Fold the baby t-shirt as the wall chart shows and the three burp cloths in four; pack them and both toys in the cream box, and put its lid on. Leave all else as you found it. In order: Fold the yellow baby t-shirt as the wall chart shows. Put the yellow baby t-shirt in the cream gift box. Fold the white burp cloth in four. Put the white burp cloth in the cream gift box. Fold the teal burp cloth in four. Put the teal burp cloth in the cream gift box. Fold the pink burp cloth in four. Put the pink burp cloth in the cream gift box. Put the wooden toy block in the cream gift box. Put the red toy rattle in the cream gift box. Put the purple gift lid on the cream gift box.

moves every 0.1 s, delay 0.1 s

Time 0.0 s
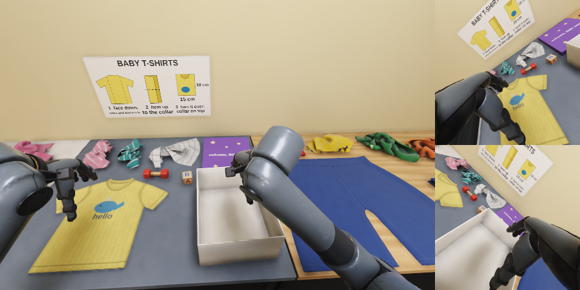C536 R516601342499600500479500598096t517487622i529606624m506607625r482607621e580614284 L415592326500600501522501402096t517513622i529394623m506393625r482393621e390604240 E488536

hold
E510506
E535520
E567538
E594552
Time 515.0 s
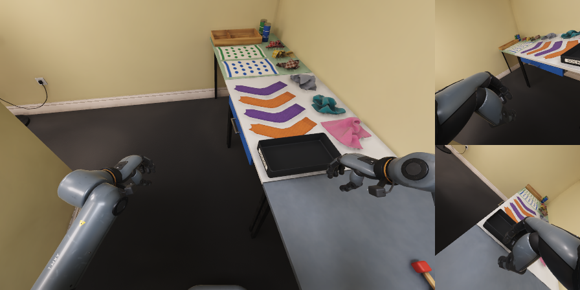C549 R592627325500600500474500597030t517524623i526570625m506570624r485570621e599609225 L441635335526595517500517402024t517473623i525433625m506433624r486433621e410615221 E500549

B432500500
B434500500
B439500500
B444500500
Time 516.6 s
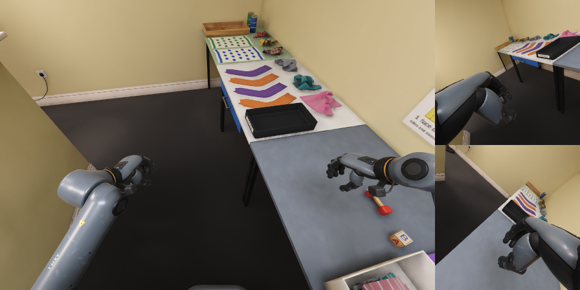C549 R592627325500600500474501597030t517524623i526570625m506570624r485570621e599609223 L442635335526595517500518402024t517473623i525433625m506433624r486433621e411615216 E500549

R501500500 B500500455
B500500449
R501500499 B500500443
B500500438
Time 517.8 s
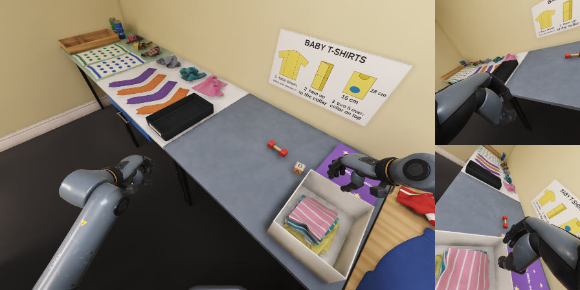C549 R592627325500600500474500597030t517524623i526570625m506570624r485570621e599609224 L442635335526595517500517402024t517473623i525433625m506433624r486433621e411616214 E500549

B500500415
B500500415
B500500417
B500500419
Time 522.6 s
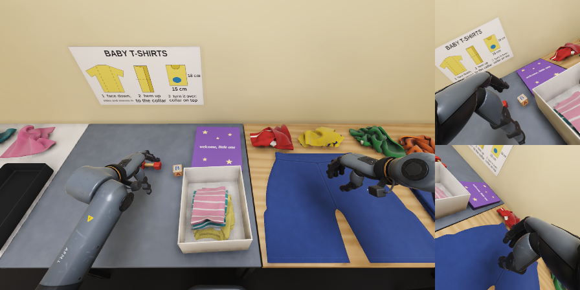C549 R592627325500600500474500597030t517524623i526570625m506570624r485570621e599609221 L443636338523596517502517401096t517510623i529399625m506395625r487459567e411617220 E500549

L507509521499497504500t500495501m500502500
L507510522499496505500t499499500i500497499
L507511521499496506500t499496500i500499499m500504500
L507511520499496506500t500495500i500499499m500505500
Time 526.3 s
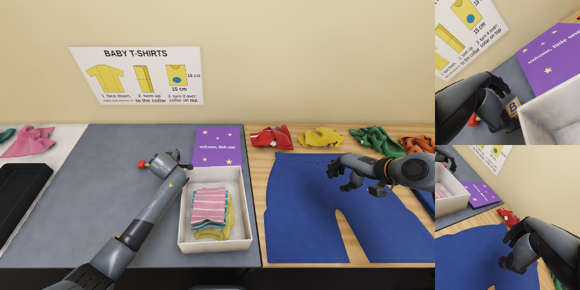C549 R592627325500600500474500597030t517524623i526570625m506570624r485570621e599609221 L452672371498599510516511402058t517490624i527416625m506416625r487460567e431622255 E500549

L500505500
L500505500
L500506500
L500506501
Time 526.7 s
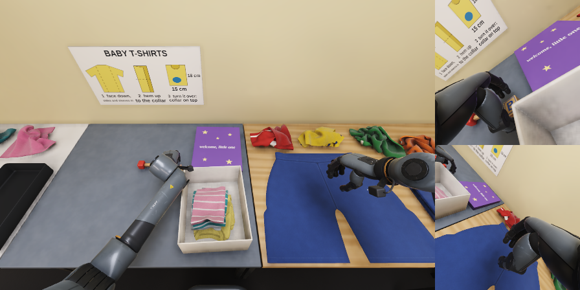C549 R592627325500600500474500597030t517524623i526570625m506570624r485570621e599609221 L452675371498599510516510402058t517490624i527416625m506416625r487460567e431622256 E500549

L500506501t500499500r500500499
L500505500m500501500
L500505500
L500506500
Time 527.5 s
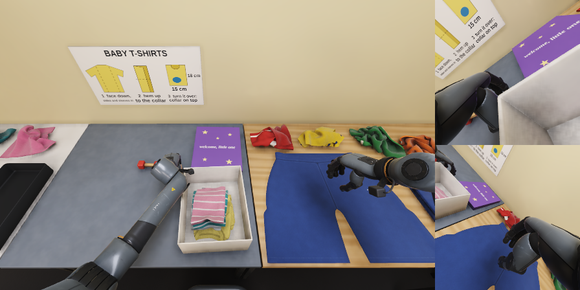C549 R592627325500600500474500597030t517524623i526570625m506570624r485570621e599609221 L452680371499599510516511402057t517490624i527416625m506417625r487460566e432622256 E500549

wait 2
Lm500501500
Lt500494500i499506500m500506500
Lt500488500i499511500m500512500
Lt500488500i499512500m500511500
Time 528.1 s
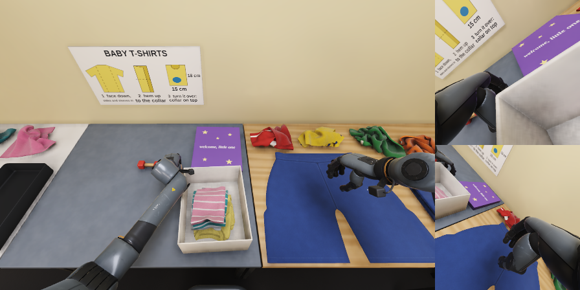C549 R592627325500600500474500597030t517524623i526570625m506570624r485570621e599609221 L452680372498599510516511402045t517484624i526422625m506423625r487460566e433622256 E500549

Lt500497500i500501500m500502500
Lt500492498i500503499m500503498r500500498
Lt501485497i500506499m500506498r500500497
Lt501483496i499508498m500508497r500500497
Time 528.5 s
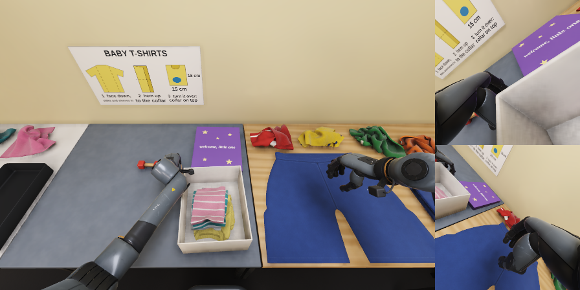C549 R592627325500600500474500597030t517524623i526570625m506570624r485570621e599609221 L452680372498599510516511402036t517479623i526426625m506427624r487460565e432622256 E500549

Lt501483496i499510498m500510497r500500497
Lr500500497
Lm500510498r500500497
Lr500500497
hold
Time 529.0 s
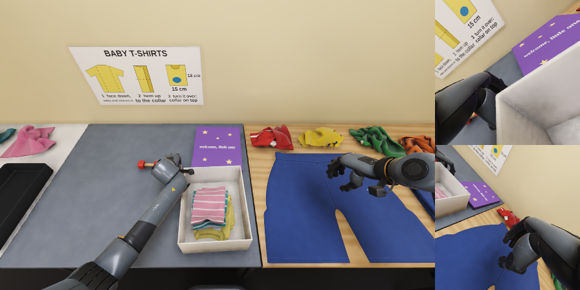C549 R592627325500600500474500597030t517524623i526570625m506570624r485570621e599609221 L452680372498599510516511402035t517479623i526427624m506427624r487460561e432622256 E500549

Lr500499498
hold
hold
Lt502482496r500499499
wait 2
L500495500e496499501
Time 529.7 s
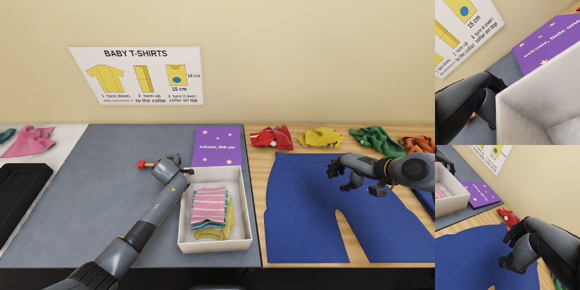C549 R592627325500600500474500597030t517524623i526570625m506570624r485570621e599609221 L452680372498599510516511402035t517479623i526427624m506428624r487458557e432622256 E500549

L500489500
L500483500
L500478500
L499472500
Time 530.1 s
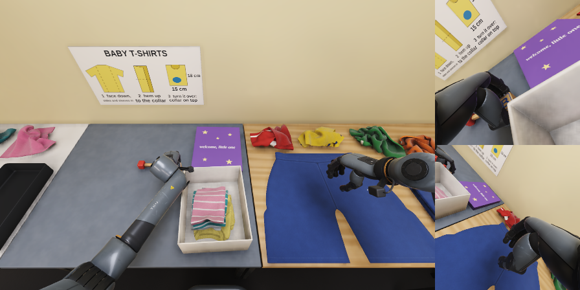C549 R592627325500600500474500597030t517524623i526570625m506570624r485570621e599609221 L452675371498599510516511402035t517479623i526427624m506428624r487458557e431622256 E500549

L499469500
L500468500
L501467500
L502465498
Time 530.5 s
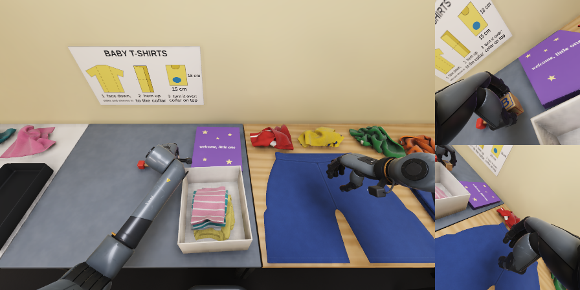C549 R592627325500600500474500597030t517524623i526570625m506570624r485570621e599609221 L452661372498599511516511402035t517479623i526427624m506428624r487458557e429622256 E500549

L503464497
L504466496
L506472495e498498504
L509480493
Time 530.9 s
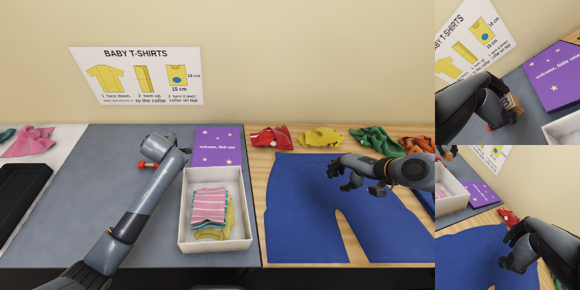C549 R592627325500600500474500597030t517524623i526570625m506570624r485570621e599609221 L454647370499599511516511402035t517479623i526427624m506428624r487458557e429622257 E500549

L511487492500501500500
L516491491501502499500
L523492489501502499500
L528494487501502499500
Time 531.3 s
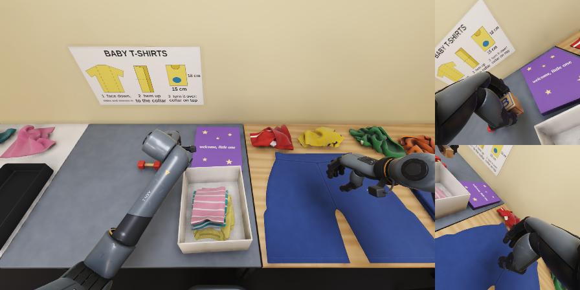C549 R592627325500600500474501597030t517524623i526570625m506570624r485570621e599609221 L460641366499599512514512402035t517479623i526427624m506428624r487458557e430622257 E500549

L531494486501502498500
L535495485501503498500e500501500
L535496485501503499500e496499503
L533498486501502499500e503500501
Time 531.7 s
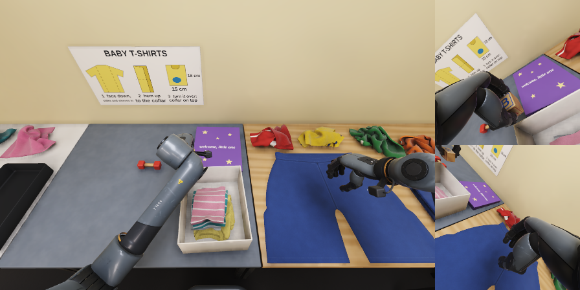C549 R592627325500600500474500597030t517524623i526570625m506570624r485570621e599609221 L476639360502599513510513401035t517479623i526427624m506428624r487458557e432623256 E500549

L533497487501502498500e504500503
L533499487500502498500e500498507
L533501487e503498507
L534503487500501499500e504498510
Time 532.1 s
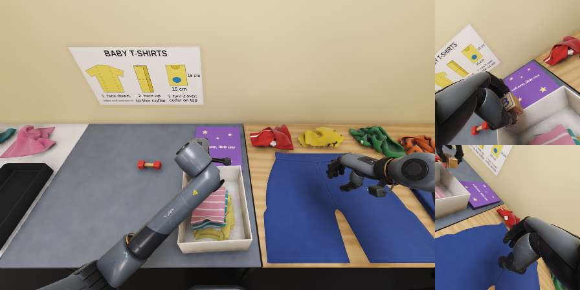C549 R592627325500600500474500597030t517524623i526570625m506570624r485570621e599609221 L488639355504599514508514401035t517479623i526427624m506428624r487458557e433622257 E500549

L535504487500502499500e504497512
L534506487e503496514
L533507488e505496513
L529508490500501499500e505496513
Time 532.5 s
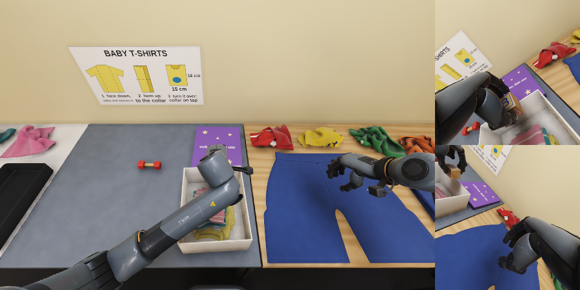C549 R592627325500600500474500597030t517524623i526570625m506570624r485570621e599609221 L503641349505599514507514401035t517479623i526427624m506428624r487458557e435621262 E500549

L525509492t503482496r500499499e503495512
L517513495e502497508
L511516497500501499500e499497506
L506521498e497498503
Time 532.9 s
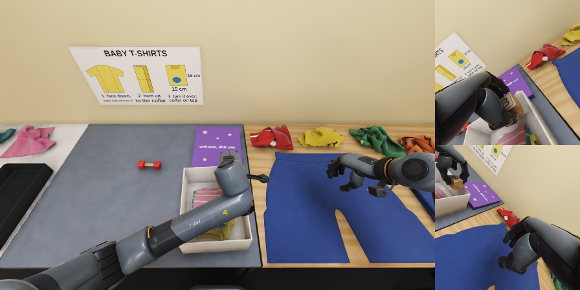C549 R592627325500600500474500597030t517524623i526570625m506570624r485570621e599609221 L513646347505599514506514401035t518479623i526427624m506428624r486457556e436619267 E500549

L504523499500501500500e496498504
L502521499e497499503
L501515500
L500508500
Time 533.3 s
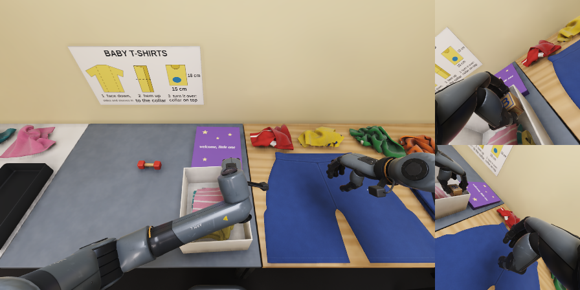C549 R592627325500600500474500597030t517524623i526570625m506570624r485570621e599609221 L514655346506599514505514401035t518479623i526427624m506428624r486457556e435619268 E500549

hold
hold
hold
L500501500
L500503500
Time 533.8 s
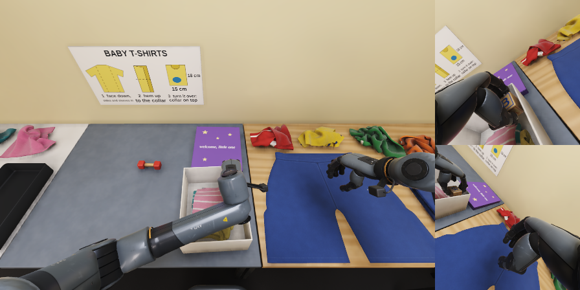C549 R592627325500600500474500597030t517524623i526570625m506570624r485570621e599609221 L514656346506599514505514401035t518479623i526427624m506428624r486457556e435619268 E500549

L500504501501500500500
L500505501
L500506501501500500500
L500505500502500500500
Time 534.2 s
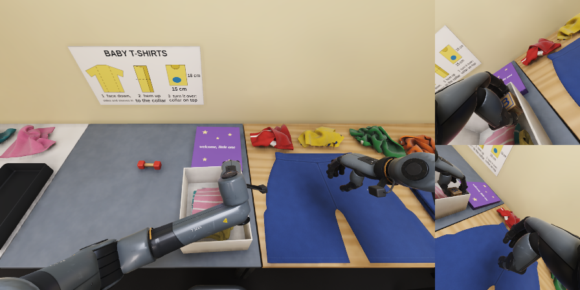C549 R592627325500600500474500597030t517524623i526570625m506570624r485570621e599609221 L514658347506599515505515401035t518479623i526427624m506428624r486457556e435619268 E500549

L500505500
L499506501501500500500
L500506501501500500500t501482496
L500505501
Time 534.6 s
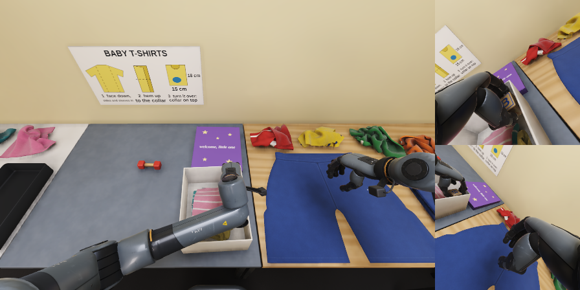C549 R592627325500600500474500597030t517524623i526570625m506570624r485570621e599609221 L514661347506598517505517402035t518479623i526427624m506428624r486457556e435619267 E500549

L500505500502500500500
L500505500
L500505500501500500500
L501505501501500500500
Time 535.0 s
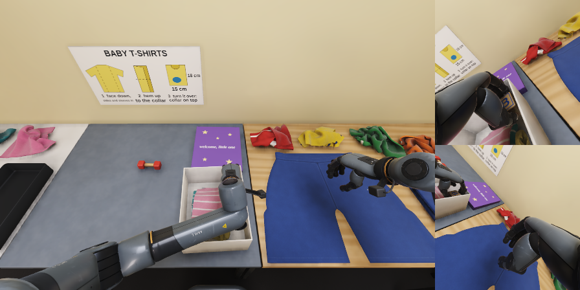C549 R592627325500600500474500597030t517524623i526570625m506570624r485570621e599609221 L514663347505598519505519402035t517479623i526427624m506428624r486457556e435619267 E500549

L500506501501500500500
L500505501501500500500
L500505500501500500500
L500506500501500500500
